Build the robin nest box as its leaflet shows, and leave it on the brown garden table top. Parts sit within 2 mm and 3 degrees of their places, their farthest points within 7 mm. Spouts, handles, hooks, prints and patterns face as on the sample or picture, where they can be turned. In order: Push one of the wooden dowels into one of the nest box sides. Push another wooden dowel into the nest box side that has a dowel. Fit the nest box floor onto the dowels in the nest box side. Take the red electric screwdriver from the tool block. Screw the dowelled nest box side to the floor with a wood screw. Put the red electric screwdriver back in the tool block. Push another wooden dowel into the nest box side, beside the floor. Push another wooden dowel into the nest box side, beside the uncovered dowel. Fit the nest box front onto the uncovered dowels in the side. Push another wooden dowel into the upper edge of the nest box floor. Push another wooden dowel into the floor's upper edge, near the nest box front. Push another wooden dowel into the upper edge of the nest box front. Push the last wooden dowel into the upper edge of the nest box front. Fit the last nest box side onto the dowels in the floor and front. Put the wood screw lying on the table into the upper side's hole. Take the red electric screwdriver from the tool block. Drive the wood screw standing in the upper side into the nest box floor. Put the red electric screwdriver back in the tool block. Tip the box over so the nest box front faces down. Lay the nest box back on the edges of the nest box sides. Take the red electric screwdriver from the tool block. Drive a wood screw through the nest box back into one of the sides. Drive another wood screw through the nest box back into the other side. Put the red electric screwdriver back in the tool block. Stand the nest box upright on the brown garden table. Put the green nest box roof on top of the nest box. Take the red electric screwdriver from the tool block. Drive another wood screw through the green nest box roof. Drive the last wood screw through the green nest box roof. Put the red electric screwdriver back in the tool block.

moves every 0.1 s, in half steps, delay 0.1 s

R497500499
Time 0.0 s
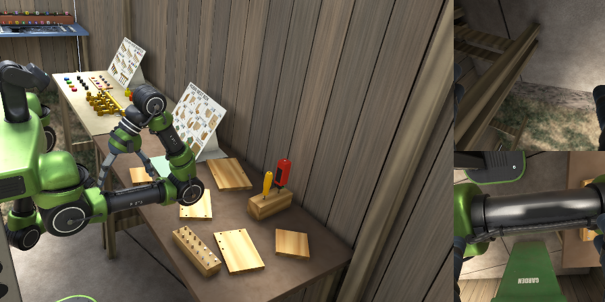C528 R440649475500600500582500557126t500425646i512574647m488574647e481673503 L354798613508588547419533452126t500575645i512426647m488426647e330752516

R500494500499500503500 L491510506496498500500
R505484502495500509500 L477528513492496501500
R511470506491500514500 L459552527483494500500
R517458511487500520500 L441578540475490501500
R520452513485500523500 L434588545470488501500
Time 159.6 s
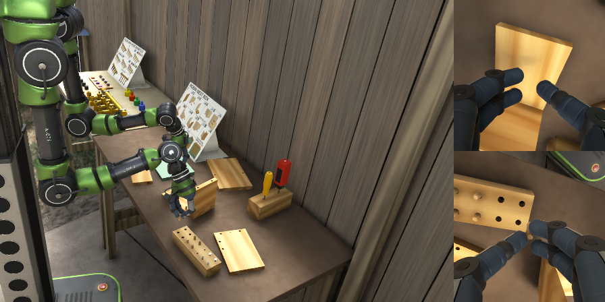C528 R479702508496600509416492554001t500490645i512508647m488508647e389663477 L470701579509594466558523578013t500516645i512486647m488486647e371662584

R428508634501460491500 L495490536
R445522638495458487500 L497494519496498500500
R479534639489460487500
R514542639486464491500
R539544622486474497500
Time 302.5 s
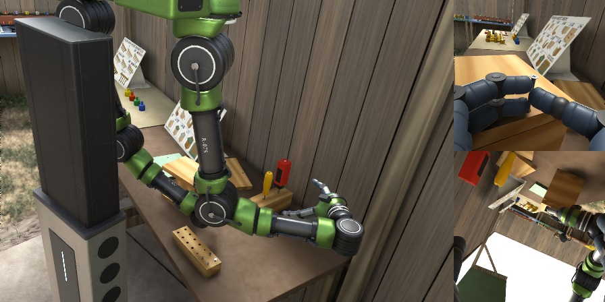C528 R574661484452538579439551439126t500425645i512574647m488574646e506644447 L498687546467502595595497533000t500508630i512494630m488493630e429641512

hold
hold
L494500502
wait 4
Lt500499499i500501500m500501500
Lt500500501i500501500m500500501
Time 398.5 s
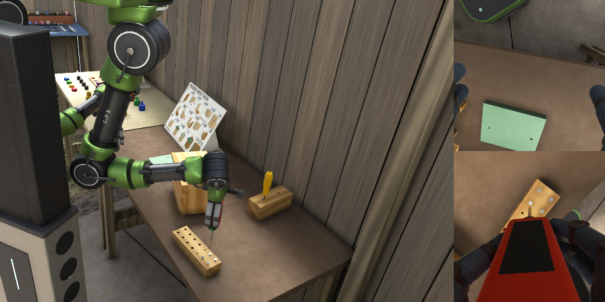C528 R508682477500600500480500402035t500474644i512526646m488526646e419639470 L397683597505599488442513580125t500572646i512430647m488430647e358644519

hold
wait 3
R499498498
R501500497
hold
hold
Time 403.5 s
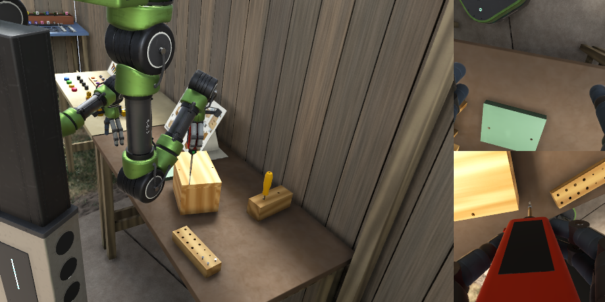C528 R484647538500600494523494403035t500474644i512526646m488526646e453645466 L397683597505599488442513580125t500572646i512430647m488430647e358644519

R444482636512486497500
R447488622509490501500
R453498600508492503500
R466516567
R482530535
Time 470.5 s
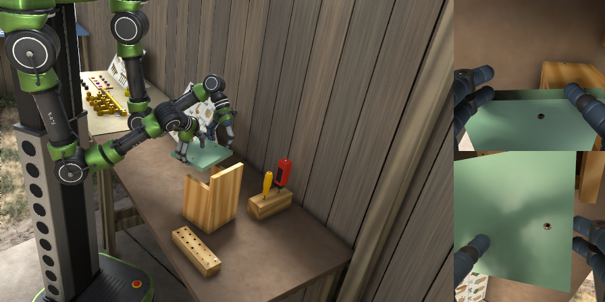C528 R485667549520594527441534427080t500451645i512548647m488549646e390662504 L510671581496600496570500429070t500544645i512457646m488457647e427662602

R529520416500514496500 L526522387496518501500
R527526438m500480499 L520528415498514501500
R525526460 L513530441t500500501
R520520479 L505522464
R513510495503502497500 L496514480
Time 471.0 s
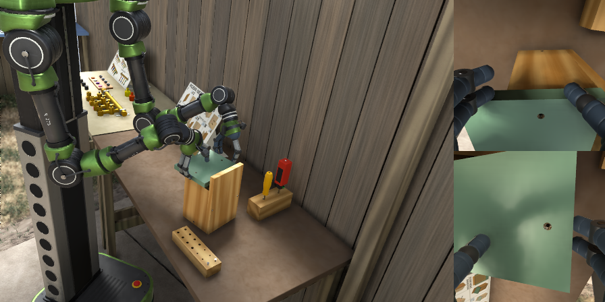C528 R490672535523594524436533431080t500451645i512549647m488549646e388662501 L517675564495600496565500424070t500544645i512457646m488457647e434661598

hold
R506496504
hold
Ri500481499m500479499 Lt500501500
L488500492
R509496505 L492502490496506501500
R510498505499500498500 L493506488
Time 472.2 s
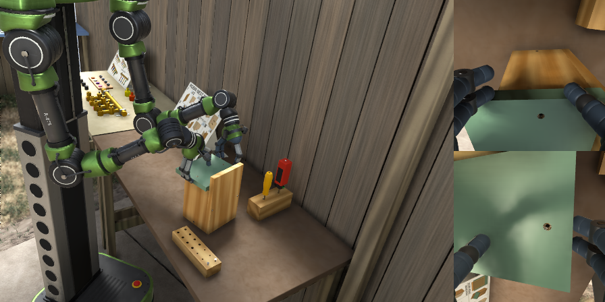C528 R491674533522595523434532432080t500451645i512548647m488549646e389662501 L518678563495600494564499423070t500544645i512457646m488457647e434661598

R498498501 L495502498
R497496497 L496500501
R497496497m500480499 L499500503
R497496499i500486499m500483499
Ri500489499m500486499 Lt500500501
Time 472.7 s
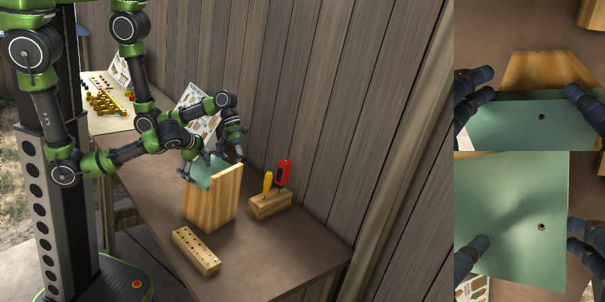C528 R491675532522595524435532432074t500451645i512542647m488542646e388662501 L519679563494600494564499423070t500545645i512457646m488457646e435661598

R501496502i500492499m500489499 L492498497
Ri500494499m500491499
Ri500496500m500492500
R503496503i500497500m500494500 Lt500499500m500499501
Ri500498500m500495500
Ri500498500m500495500
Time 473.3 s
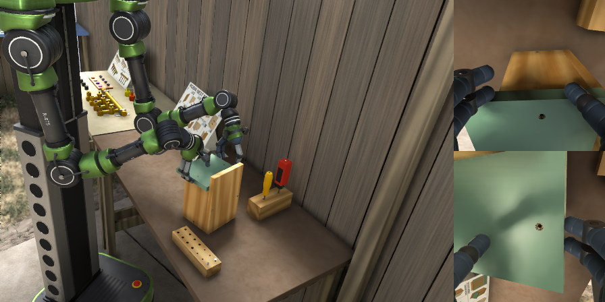C528 R491675532523594524435533432074t500451645i512542647m488542647e387662501 L519679563494600494563499423071t500545646i512457646m488457647e435661598

Ri500499500m500495500
Ri500499500m500495500 Lt500499500m500501500
Ri500499500m500495499 Lm500501499
R498498501i500499500m500495499
R498498501501500497500m500495499 L495498498502502499500
R497498499i500499500m500496500 L492498497t500498500
R497498499
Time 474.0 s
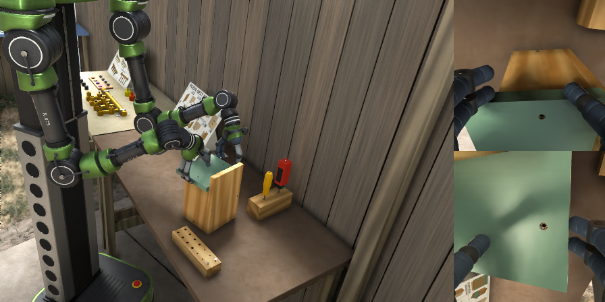C528 R491675532523594524435533432077t500451645i512546647m488546646e387662501 L519679563494600494563499422070t500545646i512457646m488457647e435661598

R497498499i500499500
R497498499i500499500m500496500 L496500500
R497498499 L498500501
R497498497i500499500 Lt500499499
L499498503
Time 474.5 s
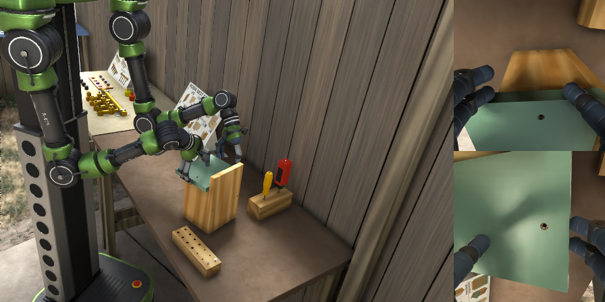C528 R491675532524594525435534432078t500451645i512547647m488547646e387662501 L518679563494600494563499422069t500543646i512457646m488457646e435661598

R497498497m500497500 L499498503
R495498498i500501500 L501498504t500501500
R495498498
R494498496 L501498504499500498500
R494498496m500500501 L502498506
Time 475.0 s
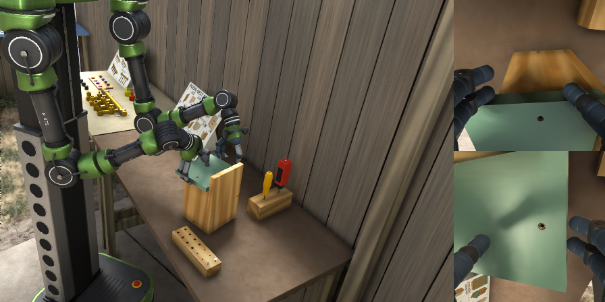C528 R490675532524594525435534432077t500451645i512547647m488545646e386662500 L519679563494600495562499422069t500544645i512457646m488457646e435661598

R494498496m500502500
Rm500503500
hold
hold
R497500503500496500500 L497498497500498500500
R498500507502494499500 L494500496502496499500
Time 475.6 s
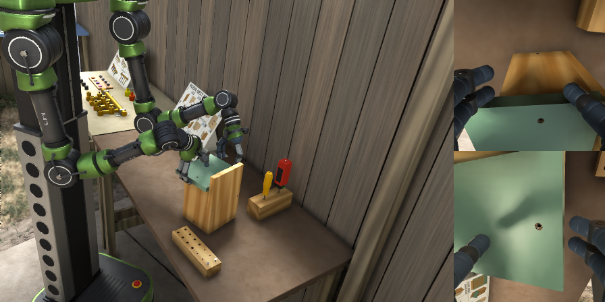C528 R490675531524594525435534432079t500451645i512547647m488547647e386662500 L519679564495600494562499422069t500544645i512457646m488457646e435661598

R501500508 L493500494
hold
R501498504 L494498496
R500498504
R500498504 L495498498
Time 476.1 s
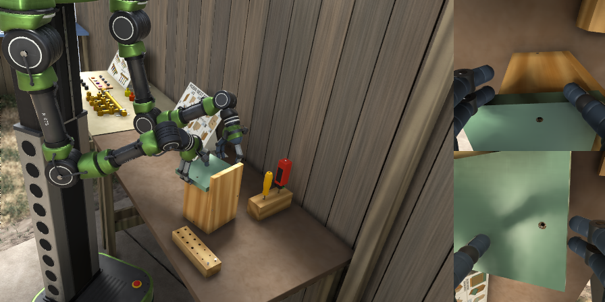C528 R490675532523594526437535431079t500451645i512547647m488547647e386662500 L519679563495600495564499423069t500544645i512457646m488457646e434661598

L495498498
R501498502
L497500499
L499500498
R500500500500502500500 L501500497t500501501
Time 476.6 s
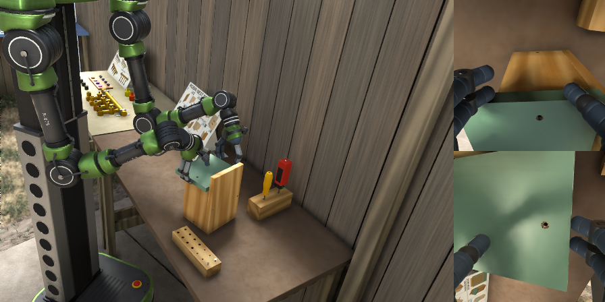C528 R491675533523594526437535431080t500451645i512548647m488548647e387662501 L518679563495600495564499423069t500544645i512457646m488457646e434661598

L501498497500502500500
hold
hold
L498500501
hold
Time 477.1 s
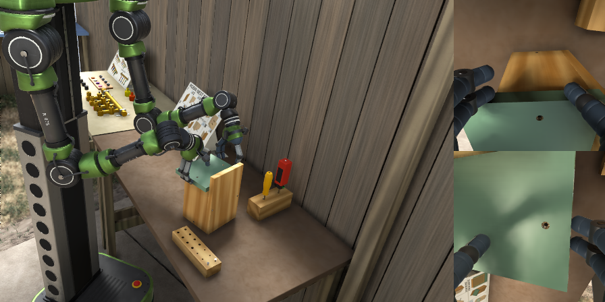C528 R491675533523594526436535431080t500451645i512549647m488549647e387662501 L519679563495600495563499423070t500545646i512457646m488457646e435661598

R496498500i500499500 L499500503
hold
R495500498m500498500 L499498503t500499499
Rm500499500 L501498502
R495500498 L501498504
R494498496 L501498504
R493498494 L502498506
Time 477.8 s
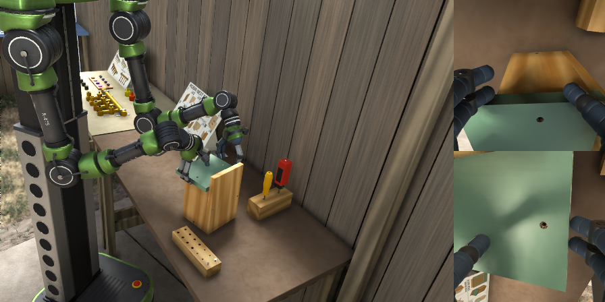C528 R490675532523594526436535431079t500451645i512548646m488548647e387662500 L519679563495600495563499423069t500544645i512457646m488457646e435661598

hold
hold
hold
hold
R496484501 L498484501
R498468501 L497466499
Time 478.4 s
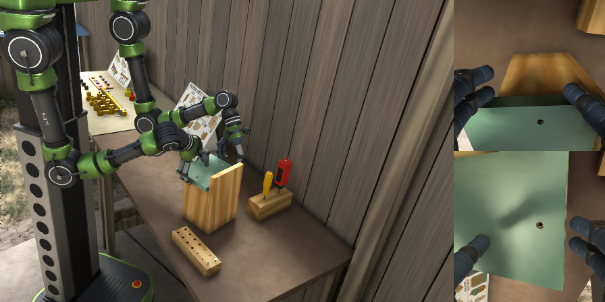C528 R490675532523594526436535431079t500451645i512548647m488548647e386662500 L520679564495600495563499423069t500544645i512457646m488457646e435661598

R498446501 L497446499
R497436499 L497436499
R497448499 L498448501
hold
hold
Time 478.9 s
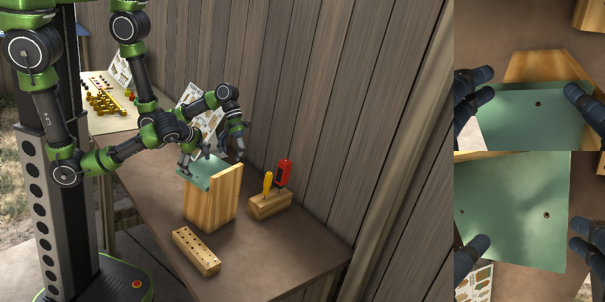C528 R490666532524594526436535431079t500451645i512548647m488548647e390662501 L520671564495600495563499423069t500544645i512457646m488457646e439660597

hold
hold
hold
L509496507502496493500t500495500i500504500m500504500
L525492514502494484500i500505500m500505500
L540484521504490473500t500495500i500505500m500505500
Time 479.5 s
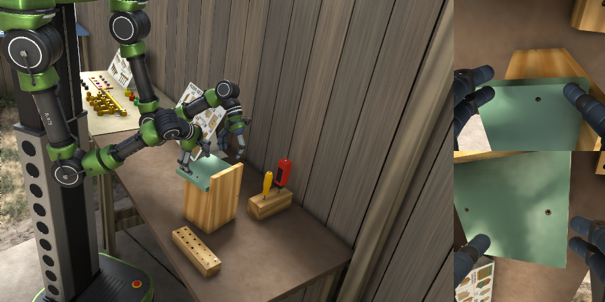C528 R490665532523594526436535431079t500451645i512548647m488548647e391662501 L520669564496600495563499423068t500543645i512458646m488458646e440660597

L549474520506490465500t500499500i500501500m500501500
L546460497507492463500t500491499i500507499m500507499
L542450464507496467500t500498500i500503500m500503500
L546454430505502479500t500491499i500507499m500507499
L559468410504508494500t500502501i500499501m500499501
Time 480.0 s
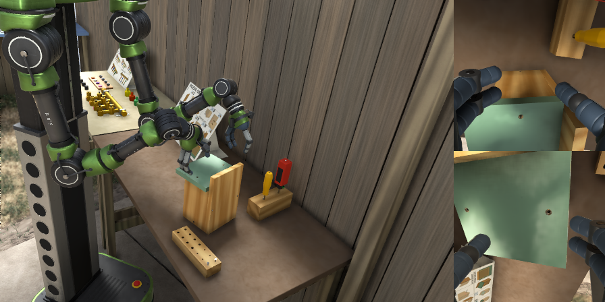C528 R490665532523594526436535431079t500451645i512548647m488548647e391662501 L529664566515599499566489426052t500534645i512465646m488465646e440660596

L586484417505512507500t500503501
L612498435504512516500
L632504470503510518500i500499500m500499500
L640508501501506519500
L642506532498504518500
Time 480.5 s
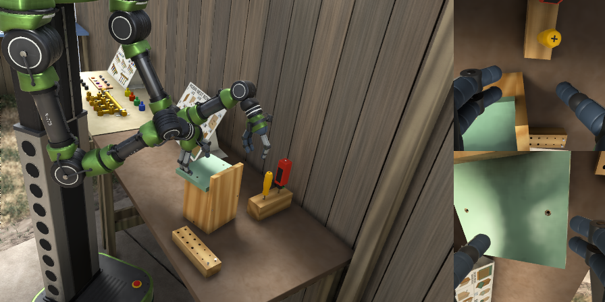C528 R490665531523594526436535431079t500451645i512548647m488548647e391662501 L546661552513599502562493422054t500536646i512465647m488465647e458652588

L635504554498500516500
L619504567497500514500
L597510567497498510500
L565522552
L536532531499498503500
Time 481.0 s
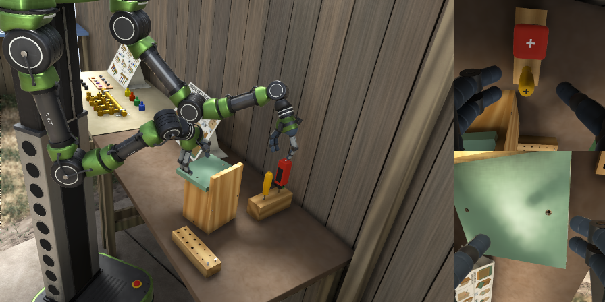C528 R490665532523594526436535431079t500451645i512548647m488548647e390662501 L571663561501600500561500421055t500536646i512464647m488464647e480637590

L514526514
L502516506
hold
hold
hold
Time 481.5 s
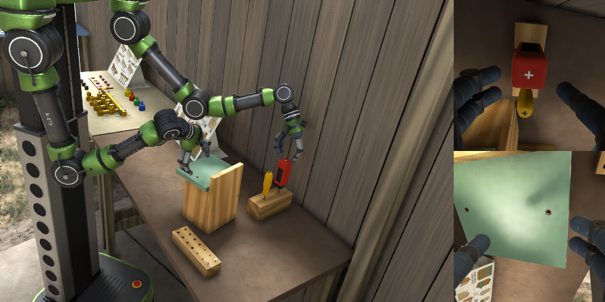C528 R490665532523594526436535431079t500451645i512548647m488548647e390662501 L576667565500600500562500422055t500536646i512464647m488464647e482635592

hold
L498516501
L498536501498498501500
L498562501
L498578501
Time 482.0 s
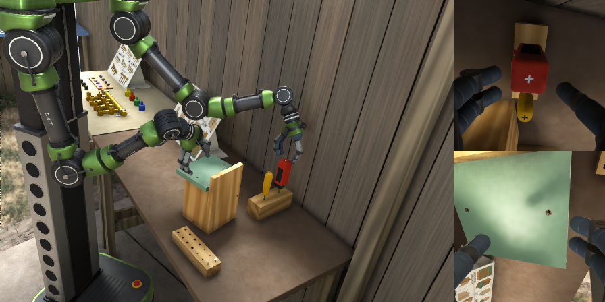C528 R490665532523594526436535431079t500451645i512548647m488548647e390662501 L576670565500600500562500422055t500536646i512464647m488464647e482635592

L498590501
L498592501
L497586499
L496576500
L496560500
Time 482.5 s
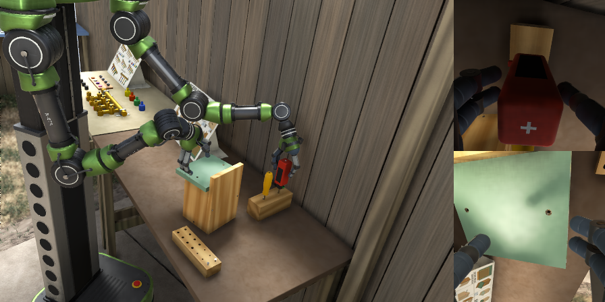C528 R490665532523594526436535431079t500451645i512548647m488548647e390662501 L576687565499600499563500422055t500536646i512464647m488464647e480637593

L496546500
L497534499
L497524499
L497514499
hold
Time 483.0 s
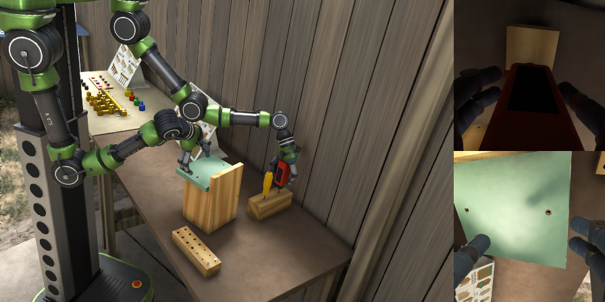C528 R490665532523594526436535431079t500451645i512548647m488548647e390662501 L576696565499600499563500422055t500536646i512464647m488464647e480638593

hold
hold
Lt500496500i500504500m500504500
Lt500488500i500512500m500512500
Lt500488500i500512500m500512500
Lt500494499i500505499m500505499
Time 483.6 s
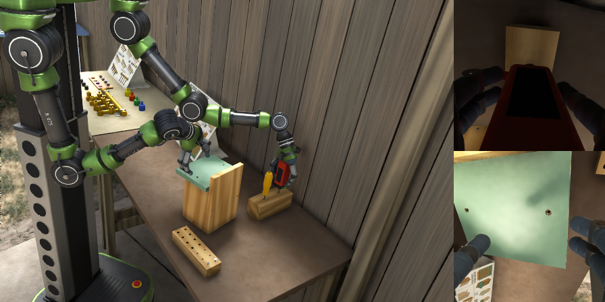C528 R490665532523594526436535431079t500451645i512548647m488548647e390662501 L576696565499600499563500422046t500532646i512468647m488469647e479638593

Lt500481493i500514496m500514496
Lt500467484i500526490m500526490
Lt500462480i500531488m500531488
Lt500462480i500532487m500532487
Lt500462480i500533487m500533487
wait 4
L497494499
hold
Lt500463481i500532487m500532487
hold
hold
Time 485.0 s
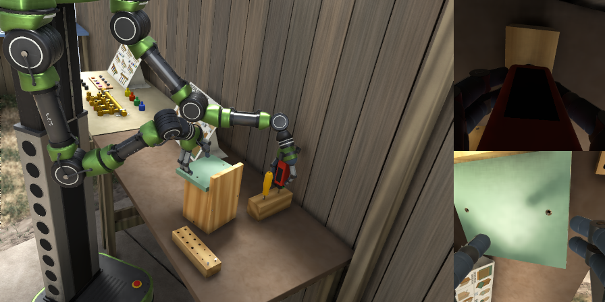C528 R490665532523594526436535431079t500451645i512548647m488548647e390662501 L576697565499600499563500422035t500526644i512473646m488473646e479638593

R490502480498506501500 L496480501
R481506458497512503500 L496462501
R470512424496520506500 L496434500
R461516399497526508500 L496408500
R455520380495532509500 L497388497
R451522371495534509500 L494384491503502501500
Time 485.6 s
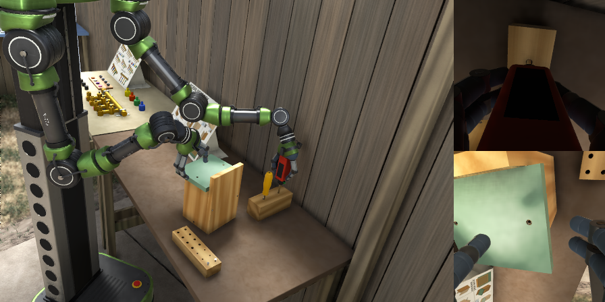C528 R487666523523595522430532436079t500451645i512548647m488548647e386662500 L576689565499600499563499422035t500526644i512473646m488473646e479638593

R451522369493536509500 L493404472505506502500
R450524367494536511500 L490432446510512503500
R450524367494536511500 L483462412515518505500
R450524367494536511500 L476480385519522505500
R454522378495534510500 L466492365523526508500
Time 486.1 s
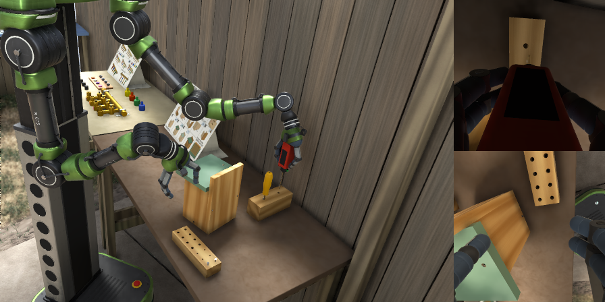C528 R479671498521597514415525453079t500451645i512548647m488548647e378663499 L575673559498600503559503419035t500526644i512473646m488473646e482634589

R460518393495530509500 L456494356523528508500
R467514416496524506500 L445494354524528512500
R473510437496518506500 L433496357523526515500
R483506462 L421502365518520519500
R490502480 L412508374509514522500
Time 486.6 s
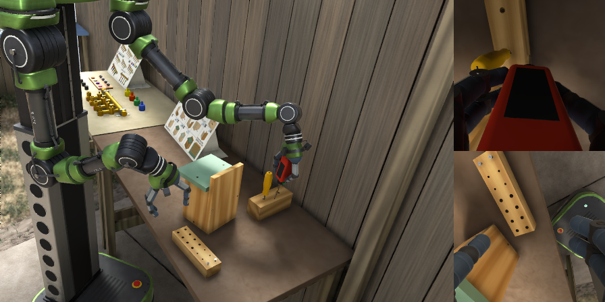C528 R472675477518598508407520469079t500451645i512548647m488548647e375663500 L568673533493598519543520412035t500526644i512473646m488473646e485625572

L406514380497510519500
L403516384488508513500
L401516384483510505500
L399512385480512497500
L395506386480516493500
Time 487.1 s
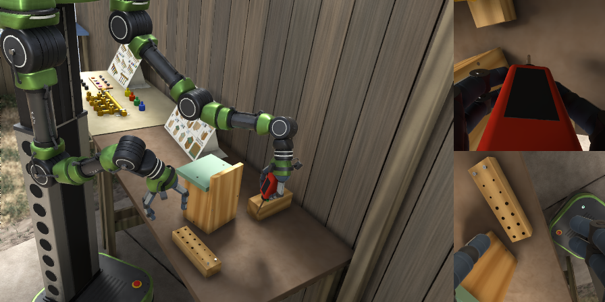C528 R471675475517598507406518471079t500451645i512548647m488548647e376663500 L551676508484597520533524409035t500526644i512473646m488473646e481623561

L392502390481520490500
L387498392481522490500
L384496397482522488500
L380492403482524488500
L379492410484524487500
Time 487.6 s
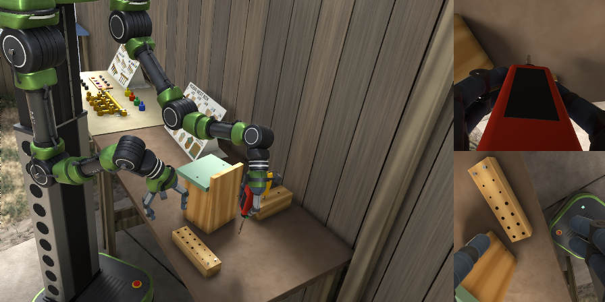C528 R471675475517598507406518471079t500451645i512548647m488548647e376663500 L532677486492599509523511403035t500526644i512473646m488473646e468632556

L392500427485522489500
L412514444488518492500
L444528466
R499500503 L470538484
L487530494
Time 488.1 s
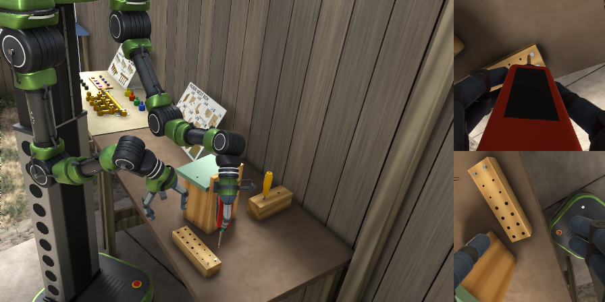C528 R471675475517598507406518471079t500451645i512548647m488548647e376663500 L513678471500600501510501400035t500526644i512473646m488473646e457638554

hold
hold
hold
hold
hold
